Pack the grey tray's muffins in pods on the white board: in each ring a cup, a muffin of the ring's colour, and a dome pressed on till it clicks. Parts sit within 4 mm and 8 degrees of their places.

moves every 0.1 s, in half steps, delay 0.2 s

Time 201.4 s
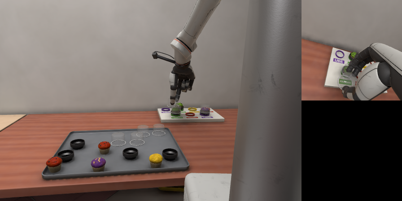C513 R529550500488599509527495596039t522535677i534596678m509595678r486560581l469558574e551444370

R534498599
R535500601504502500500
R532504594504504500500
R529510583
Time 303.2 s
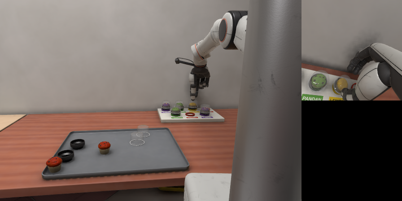C513 R561555541497600509527493596053t521529677i534604678m509604678r485557594l470556585e561481399

R503498495501504505500
R501498494500504507500
R502498497
R502498497501500503500
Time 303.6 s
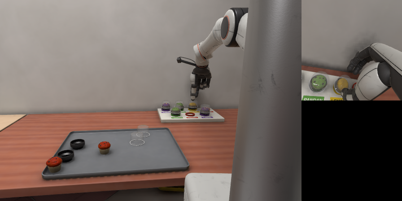C513 R561555540492599510529493595053t521529677i534604678m509604678r485557594l470556585e562479398

R499498497501500503500
R501498498501502503500
hold
hold
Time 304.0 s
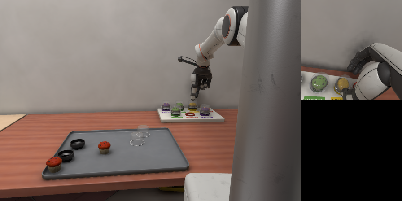C513 R561554540489599510530493595053t521529677i534604678m509604678r485557594l470556585e563479398

hold
R499508497
R501520498
R501532498
R501536498
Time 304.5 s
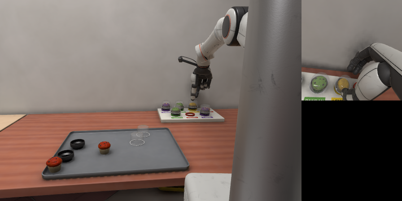C513 R561557540489599510531494595053t521529677i534604678m509604678r485557594l470556585e563480399

R499530497
R501518498
R501506498
hold
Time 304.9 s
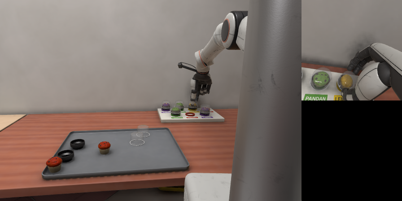C513 R561564541489599510531494595053t521529677i534604678m509604678r485557594l470556585e563482399

hold
hold
Rt500505500i500496501m500494500
hold
Ri500495500m500494500
